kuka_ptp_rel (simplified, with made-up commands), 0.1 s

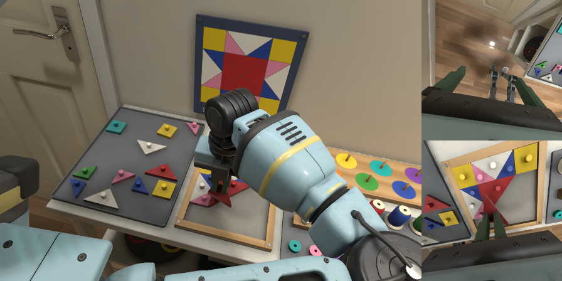R joints 119 79 -83 124 92 -94 50, 407 -379 69, -1 1 -100, -11 -99 -1, 11. L joints 145 50 -82 115 115 -106 70, 421 223 241, 0 0 -100, 0 -100 0, 110. Torso joints 326. Camera 29 -382 579, 71 6 -70, 14 -99 6

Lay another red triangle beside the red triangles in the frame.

R: PTP_REL {A1 -0.64, A2 0.77, A3 0.13, A4 -2.55, A5 0.05, A6 0.34, A7 2.37}
R: GRIP(0.0)
